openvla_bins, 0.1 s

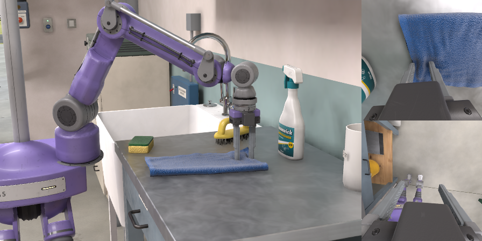R -456 -17 1049, 2 97 23, -94 10 -32, 80. L 186 102 1398, 2 97 23, -98 7 -21, 32. Camera 1324, -2 -97 -23

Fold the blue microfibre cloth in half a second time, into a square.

128 128 128 128 128 128 255 126 128 128 128 128 128 71
